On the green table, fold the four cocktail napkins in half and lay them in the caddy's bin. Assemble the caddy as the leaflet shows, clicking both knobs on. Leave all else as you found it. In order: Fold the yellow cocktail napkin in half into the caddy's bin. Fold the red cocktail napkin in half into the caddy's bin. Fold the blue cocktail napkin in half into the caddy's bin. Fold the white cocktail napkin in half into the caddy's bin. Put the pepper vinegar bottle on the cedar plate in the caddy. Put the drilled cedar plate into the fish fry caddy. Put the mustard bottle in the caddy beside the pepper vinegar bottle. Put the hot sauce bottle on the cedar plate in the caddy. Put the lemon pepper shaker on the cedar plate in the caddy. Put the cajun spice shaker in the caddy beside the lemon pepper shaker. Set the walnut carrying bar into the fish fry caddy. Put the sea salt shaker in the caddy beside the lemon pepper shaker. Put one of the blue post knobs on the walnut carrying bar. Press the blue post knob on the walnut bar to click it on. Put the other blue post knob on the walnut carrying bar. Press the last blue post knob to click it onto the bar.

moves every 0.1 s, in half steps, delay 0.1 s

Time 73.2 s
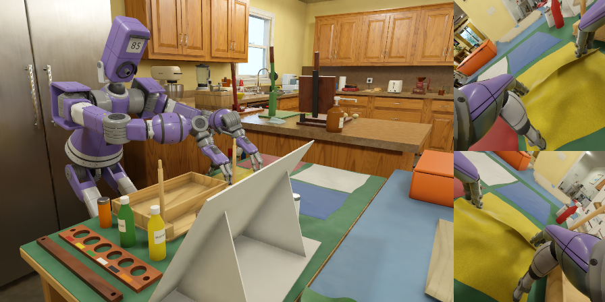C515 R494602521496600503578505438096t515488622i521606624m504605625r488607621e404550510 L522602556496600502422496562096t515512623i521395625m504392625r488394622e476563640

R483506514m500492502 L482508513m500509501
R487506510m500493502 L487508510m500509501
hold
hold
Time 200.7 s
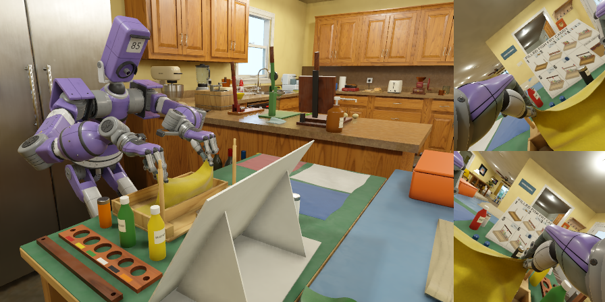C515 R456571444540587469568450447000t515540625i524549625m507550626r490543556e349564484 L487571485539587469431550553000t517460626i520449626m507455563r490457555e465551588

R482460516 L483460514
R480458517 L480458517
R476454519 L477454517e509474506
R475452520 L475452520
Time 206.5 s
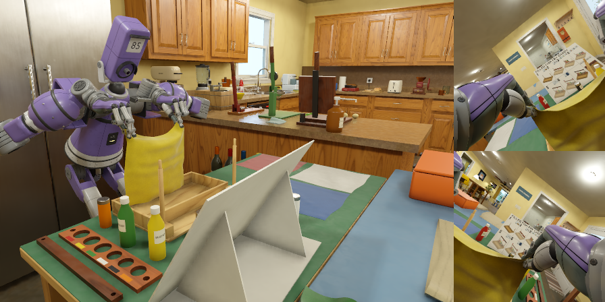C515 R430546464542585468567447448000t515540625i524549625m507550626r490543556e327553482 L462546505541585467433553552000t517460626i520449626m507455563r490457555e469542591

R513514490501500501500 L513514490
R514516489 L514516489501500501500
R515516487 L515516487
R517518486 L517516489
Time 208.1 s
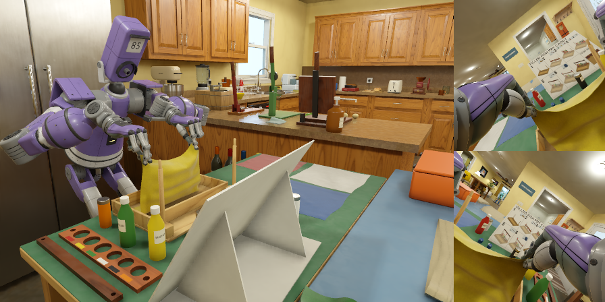C515 R444563453540587470569450447000t515540625i524549625m507550626r490543556e337561483 L476563494539587469431550553000t517460626i520449626m507455563r490457555e468549591

R513520490 L513520490
R513518490 L513518490
R511516491 L511516491
R511516491 L511516491
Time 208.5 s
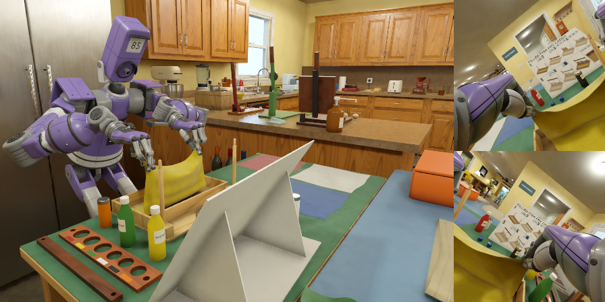C515 R447567451540587470569450447000t515540625i524549625m507550626r490543556e339562483 L479567492539587469431550553000t517460626i520449626m507455563r490457555e468551591

R510514493 L508514491
R508512494 L507512493
R507510493 L507510496
R507508493 L508510494
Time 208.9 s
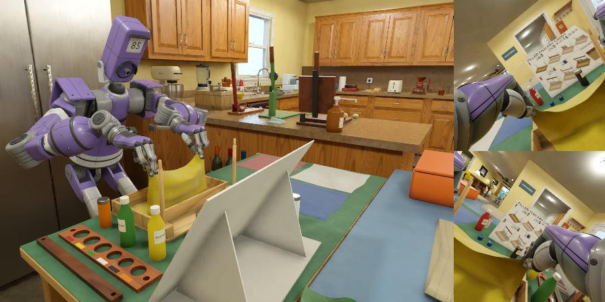C515 R449570450540587470569450447000t515540625i524549625m507550626r490543556e341564484 L480569490539587469432550553000t517460626i520449626m507455563r490457555e467552590

R507508496 L508510494e500498500
R507508496 L504508496
R503506497 L504504499
hold
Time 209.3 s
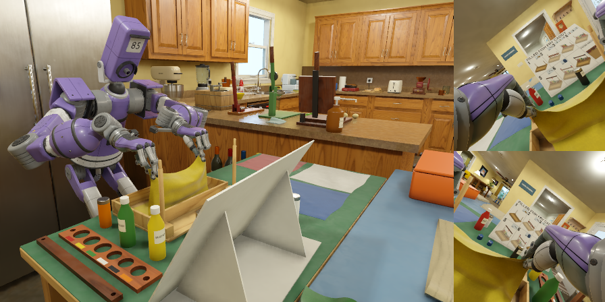C515 R450571449540587470569450447000t515540625i524549625m507550626r490543556e342564484 L482571489539586469432550553000t517460626i520449626m507455563r490457555e467552590

hold
R500500500 L500500500
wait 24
R503500497 L503500497
R506500494 L506500494
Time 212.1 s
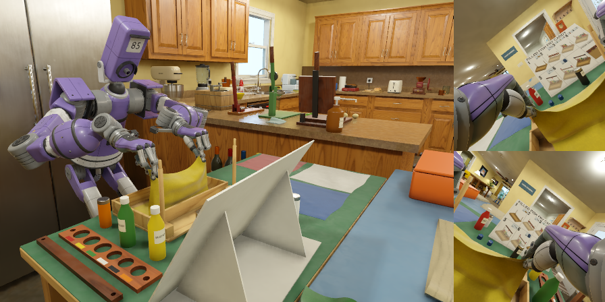C515 R450571449540587470568450447000t515540625i524549625m507550626r490543556e342564484 L482571489539586469432550553000t517460626i520449626m507455563r490457555e467552590

R510502493 L510502493
R513502490500502500500 L511502491
R515502490 L513504490501500499500
R514506489 L514506489
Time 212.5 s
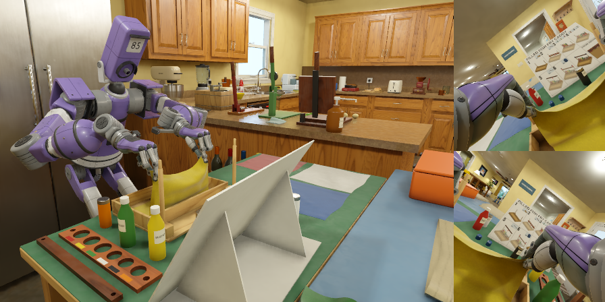C515 R452572447540587469568450447000t515540625i524549625m507550626r490543556e345565484 L484572487540587469432550553000t517460626i520449626m507455563r490457555e466552589

R514510489 L514508489
R514512489 L514512489
R513514490 L513516490
R510516493 L510518493
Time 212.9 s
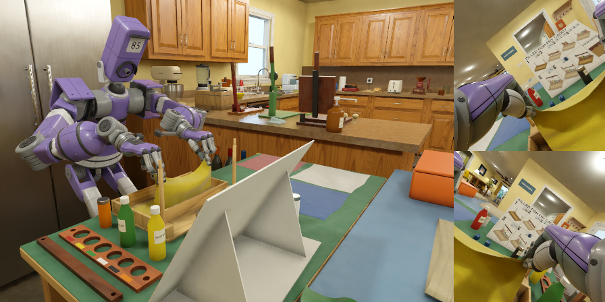C515 R455574444540587469568450447000t515540625i524549625m507550626r490543556e348565485 L487574485540587470432550553000t517460626i520449626m507455563r490457555e465553588

R504518496 L504516496
R501516499 L501514499
R500512500 L500510500
R500508500 L500508500
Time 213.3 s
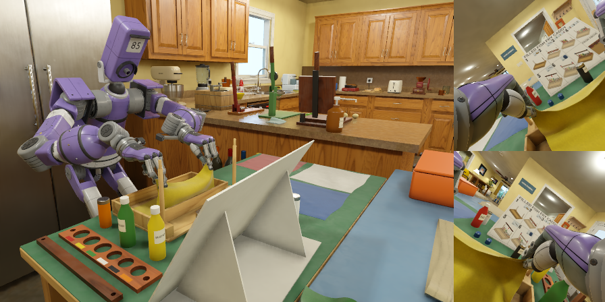C515 R456577444540587469568450447000t515540625i524549625m507550626r490543556e348567485 L488577485540586469432550553000t517460626i520449626m507455563r490457555e464554588

R500504500 L500506500
hold
R500500500
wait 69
R499494499 L501494501
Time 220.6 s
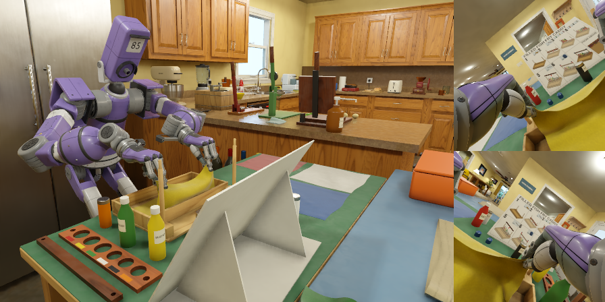C515 R456578444540587469568450447000t515540625i524549625m507550626r490543556e348567485 L488578485540586469432550553000t517460626i520449626m507455563r490457555e464555588

R499490499 L501488501
R497488500 L500488503
R497492500 L499492504500500503500
R493494501 L497496506e506492506
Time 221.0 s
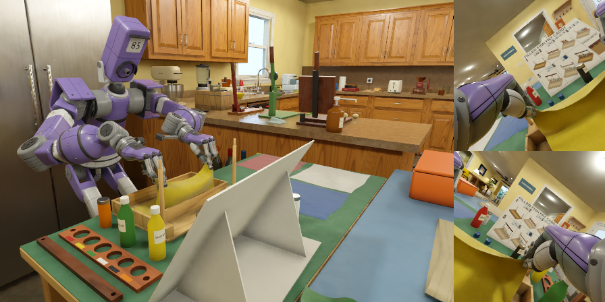C515 R455576444540587469568450447000t515540625i524549625m507550626r490543556e348566485 L488576485539587469432550553000t517460626i520449626m507455563r490457555e465554588

R490498504 L494498509500500500500
R486502509 L487500513
R482504513 L483502517
R479504516e475496497 L480504517
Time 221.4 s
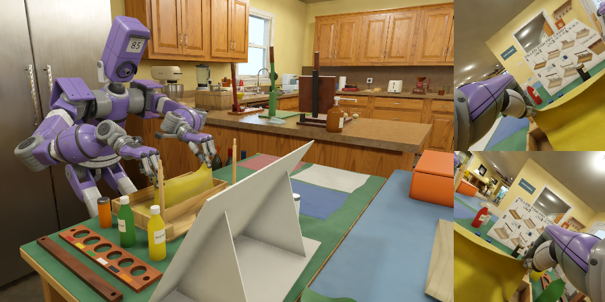C515 R453576445540586469568450447000t515540625i524549625m507550626r490543556e345567485 L485576488539587469432550553000t517460626i520449626m507455563r490457555e466554590

R477506517 L480506517
R477508517500500503500 L480508517501500501500
R477512517 L479512519
R479516516501500501500 L479516516501500501500
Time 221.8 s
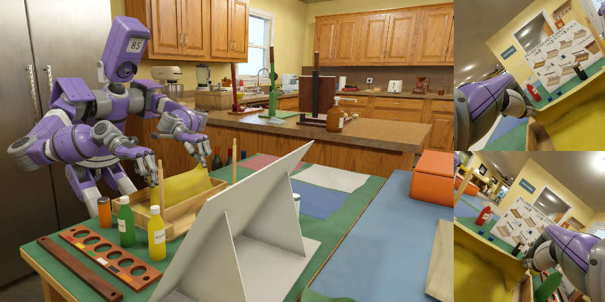C515 R448577449539587469569450447000t515540625i524549625m507550626r490543556e340566485 L481577491539587470431549554000t517460626i520449626m507455563r490457555e467556592

R479518516 L479520516501500501500
R479520516503500503500 L479518516503500503500e501506507
R480520514 L479520516e501506507
R482520516503500503500 L480520514503500503500e501508507
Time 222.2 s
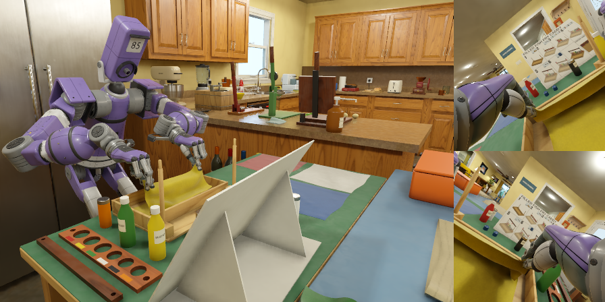C515 R444581452538588470569452446000t515540625i524549625m507550626r490543556e335567486 L477581495538588470431548554000t517460626i520449626m507455563r490457555e467558594

R483520514503500503500 L483522514e500512506
R485518513503500503500 L485518513501500504500e500510506
R486520511503500503500 L485518510501500504500
R487518510501500504500 L487518510503500503500
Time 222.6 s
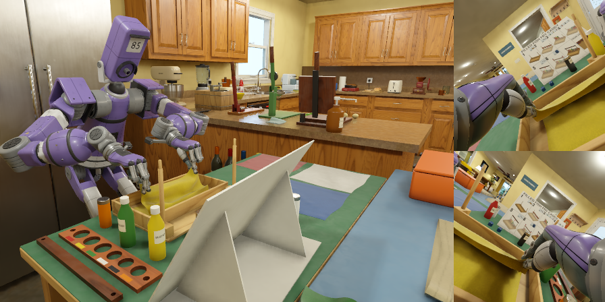C515 R440585455536589472570454445000t515540625i524549625m507550626r490543556e331568486 L473585497536589472430546555000t517460626i520449626m507455563r490457555e467560595

R490516507501500504500 L489518509503500503500
R490516507504500504500 L493516507504500504500
R492516506504498504500 L493514504
R494512506 L493512504503500503500
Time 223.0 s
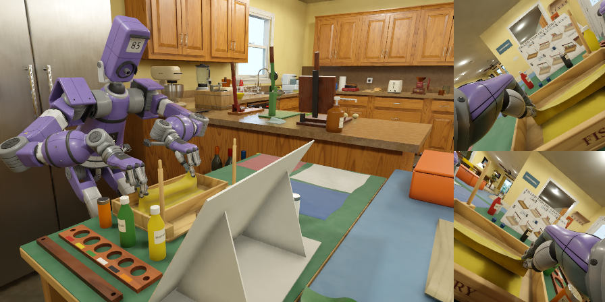C515 R438589456534590474571457444000t515540625i524549625m507550626r490543556e330568487 L471589499534590474429543556000t517460626i520449626m507455563r490457555e467562596

R496512504503500503500 L493512504503500503500
R496510504 L496512504
R497510503 L497510503500500503500
R499506501500500503500
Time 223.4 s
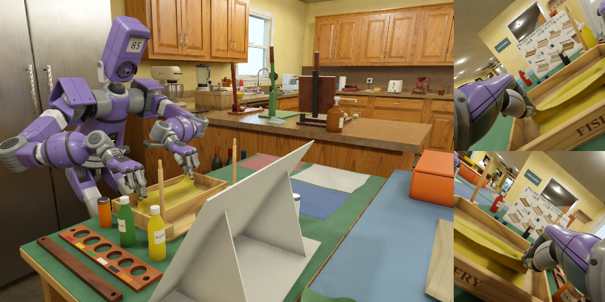C515 R437591457533591475572459444000t515540625i524549625m507550626r490543556e329568487 L470591500532591475428541556000t517460626i520449626m507455563r490457555e467563596

L500500500501500501500
R500500500500500500500 L500500500
hold
hold
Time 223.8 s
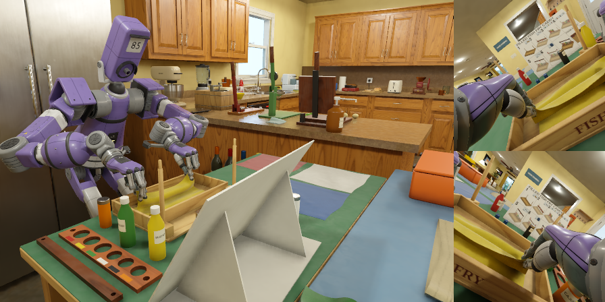C515 R437591457532591475572459444000t515540625i524549625m507550626r490543556e329568487 L470591500532592475428540557000t517460626i520449626m507455563r490457555e467563596

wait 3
R501494499 L503494500499500499500
R503490497499500499500 L504490499
R504486496 L506486497497500497500
R504486496497500497500 L504486496
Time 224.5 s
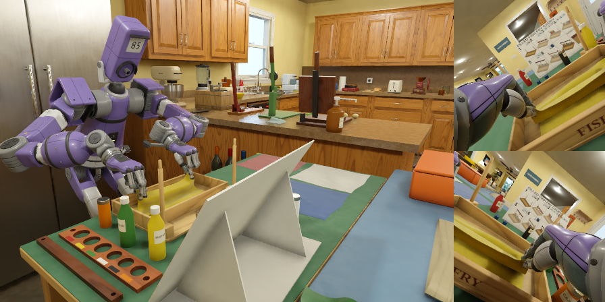C515 R438590457532591474572459444000t515540625i524549625m507550626r490543556e329568487 L471589499533591474428542556000t517460626i520449626m507455563r490457555e467562596

R507482496 L506484494497498497500
R507482496499500496500 L508482494
R508480494499500496500 L510482493499500496500e504484496
R508480491499500496500 L510480493499500496500
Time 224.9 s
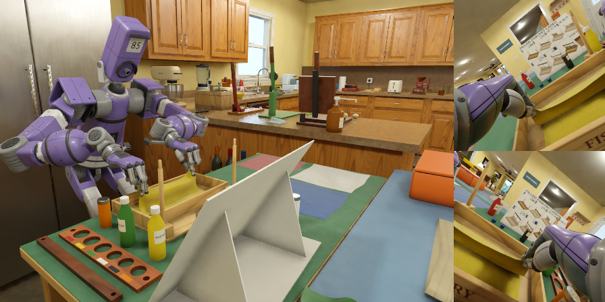C515 R439586456535590473571456445000t515540625i524549625m507550626r490543556e331567486 L472586498535590473429544555000t517460626i520449626m507455563r490457555e467560595

R513476490497500497500 L511476491496500496500
R514474489496500496500 L514474489496500496500
R515474487496500496500 L517474486496500496500
R518472484496500496500 L518472484496500496500
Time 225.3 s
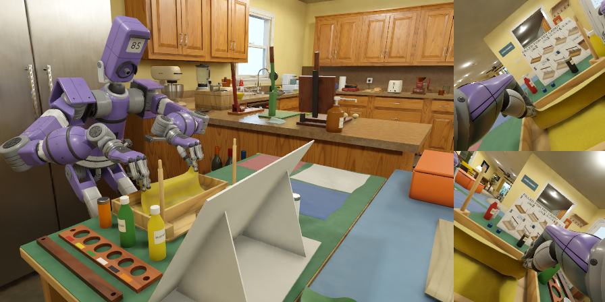C515 R442581454537588471570453446000t515540625i524549625m507550626r490543556e333567486 L475581496537588471430547554000t517460626i520449626m507455563r490457555e468558594

R523472483497500494500 L521474484
R523476483497500494500 L523476483499500496500
R525482480e524492496 L524482481
R527486479 L527486479497500497500
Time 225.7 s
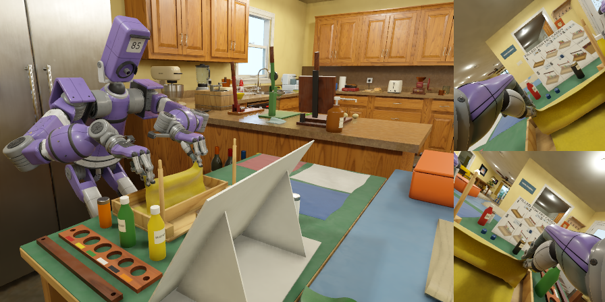C515 R447576450540587470568450447000t515540625i524549625m507550626r490543556e338566485 L480576492539587470431550553000t517460626i520449626m507455563r490457555e467555592

R528490477 L530490479
R528494477 L528494477
R528498477 L527496479500500500500e496486487
R525502480 L525502480
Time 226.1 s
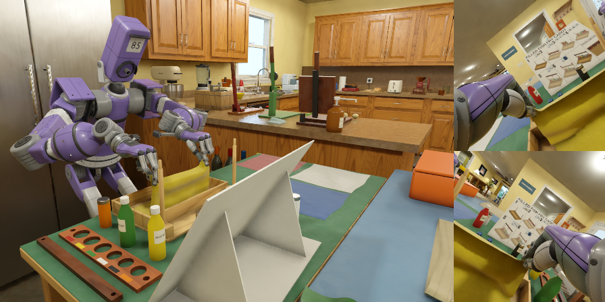C515 R453574445540587470568450447000t515540625i524549625m507550626r490543556e345565485 L486574488540587469432550553000t517460626i520449626m507455563r490457555e466553590

R521510484 L523510483
R515518487 L515518487
R508520491 L510520493
R504518496 L506518497
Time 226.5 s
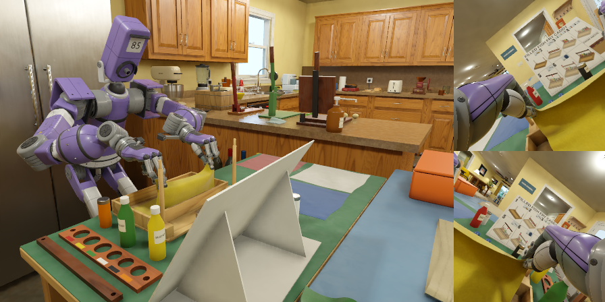C515 R456577442540587470568450447000t515540625i524549625m507550626r490543556e349566485 L489577485540587469432550553000t517460626i520449626m507455563r490457555e465554588

R501516499 L501518499
R500516500 L500516500
R499516501 L499516501
R499514501 L499514501
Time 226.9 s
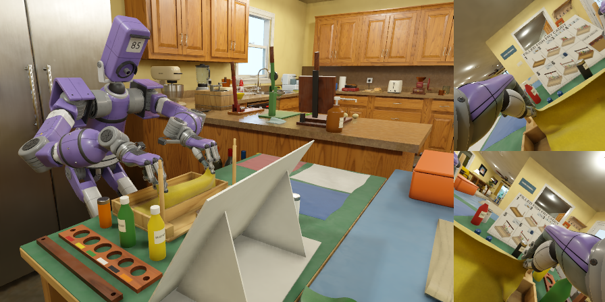C515 R456581442540587469568450447000t515540625i524549625m507550626r490543556e348568486 L489581485540586469432550553000t517460626i520449626m507455563r490457555e464556588

R500510500 L499510501
hold
hold
hold
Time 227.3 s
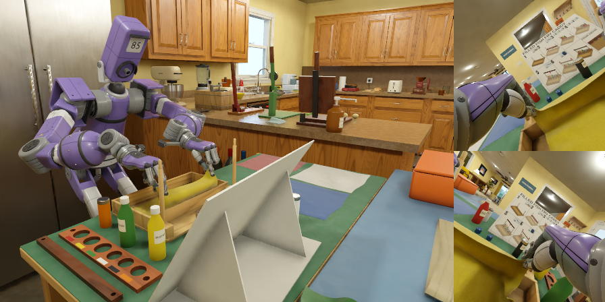C515 R456582442540587469568450447000t515540625i524549625m507550626r490543556e348568486 L489582485540586469432550553000t517460626i520449626m507455563r490457555e464556588

hold
hold
hold
hold
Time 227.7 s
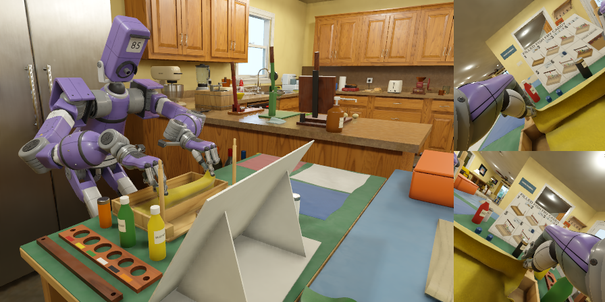C515 R456582442540587469568450447000t515540625i524549625m507550626r490543556e348568486 L489582485540586469432550553000t517460626i520449626m507455563r490457555e464556588

hold
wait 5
R496500504 L497502503
R492502506 L494502506
R489504509 L489504509
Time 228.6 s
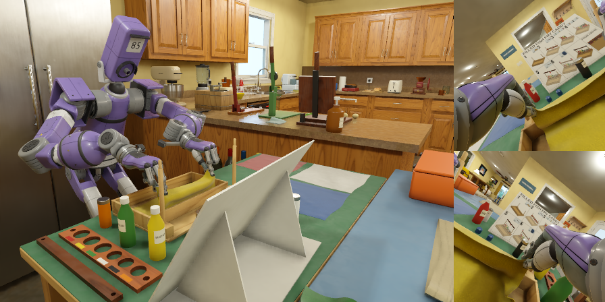C515 R455582443540587469568450447000t515540625i524549625m507550626r490543556e347569486 L489582485540586469432550553000t517460626i520449626m507455563r490457555e464557589

R487504510 L487504510
R486506511499500501500 L486506511
R485506513 L485506513501500501500
R482508516500500503500 L480508514e506500508
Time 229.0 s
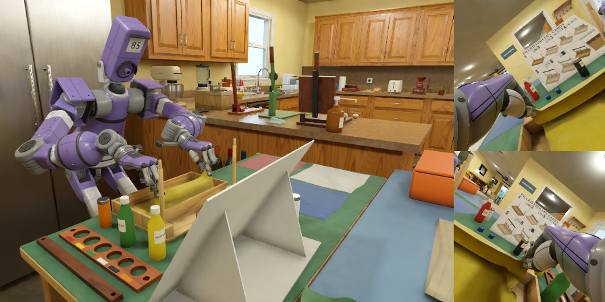C515 R453583445539586469568450447000t515540625i524549625m507550626r490543556e344569486 L486583488540587469432550553000t517460626i520449626m507455563r490457555e465558590

R479510516503500503500 L479508516503500503500
R477512517504500504500 L479510516504500504500
R477512517504500504500 L479514519504500504500
R477514517504500504500 L477514517503500503500
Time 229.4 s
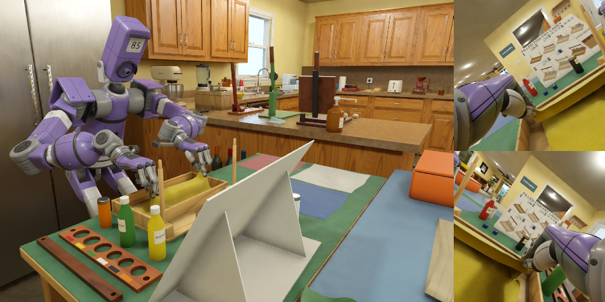C515 R448585449537588471569453446000t515540625i524549625m507550626r490543556e340570487 L481585491538588471431547554000t517460626i520449626m507455563r490457555e466559592

R479514519504500504500 L477516517503500506500
R479518516503500506500e479494499 L479516516503500506500
R482516516 L483516514504500504500
R485516513504500504500 L485516513504500504500
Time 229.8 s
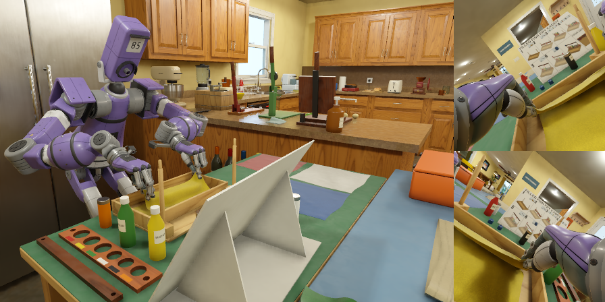C515 R444589452535590472571456445000t515540625i524549625m507550626r490543556e335569487 L477589495535590473429544555000t517460626i520449626m507455563r490457555e466561594

R487516510506500506500 L487516510504500504500
R489514509 L489514509504500504500
R490512507503500506500 L490514507504500504500
R493510504 L492510506501500504500
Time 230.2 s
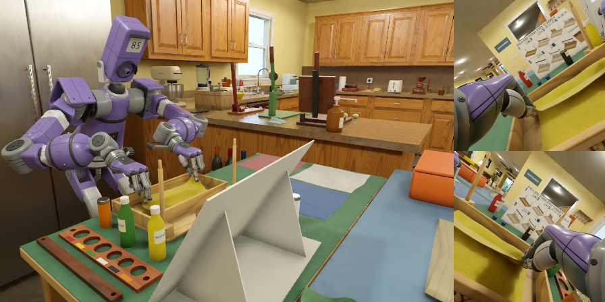C515 R441592454532591475572459444000t515540625i524549625m507550626r490543556e333569487 L474592497532591475428540556000t517460626i520449626m507455563r490457555e466563594

R496508504503500503500 L496508504501500504500
R497506503
L499502501
hold
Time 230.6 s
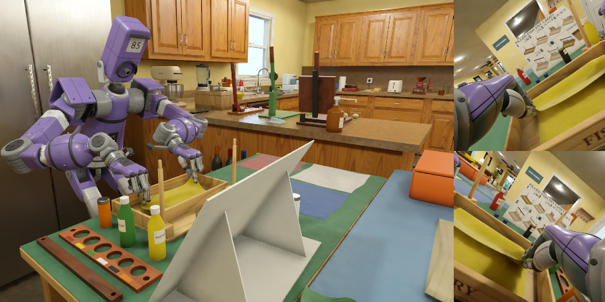C515 R440593455531592476573461443000t515540625i524549625m507550626r490543556e333569487 L474593497530592476427539557000t517460626i520449626m507455563r490457555e466563595

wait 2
R497500503501500501500 L499500501
R496502504 L497500503503500503500
R492502506503500506500 L492502506504500504500e503492497
R490502507504500507500 L490502507504500504500
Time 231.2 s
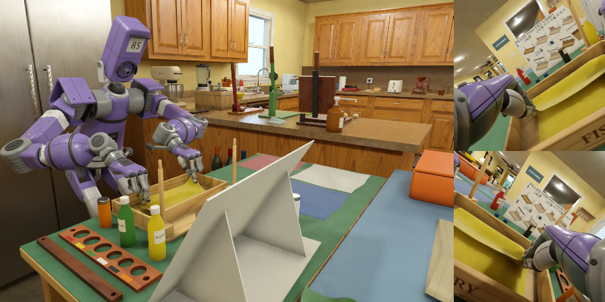C515 R440593455530593477573462443000t515540625i524549625m507550626r490543556e333569487 L473593498529593477427537557000t517460626i520449626m507455563r490457555e466563595

R489502509504500507500 L489502509506500506500
R492502509506498506500 L490502507506500506500
R492502506504500504500 L492500506504500504500
R494500503503500503500 L493502504503500503500
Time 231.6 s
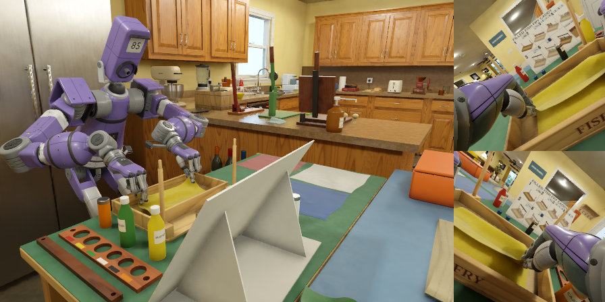C515 R438593457526595480575468442000t515540625i524549625m507550626r490543556e332567486 L471593499526594480426533558000t517460626i520449626m507455563r490457555e466562595

R497500503
R499500501
hold
hold
